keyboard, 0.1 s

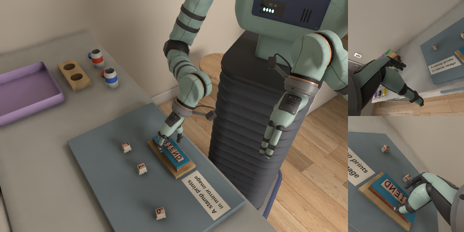R -14 656 518, 0 100 0, -82 0 -57, 33, tips 12 8 104, 12 71 105, 6 36 63. L 220 474 394, 0 100 0, 53 0 85, 81, tips 13 10 103, 18 -89 104, 3 -90 105. Base. Camera 735, 0 71 70, 100 0 0

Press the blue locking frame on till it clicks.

R> x10 thumb 1 7 -1 index 1 -8 -1
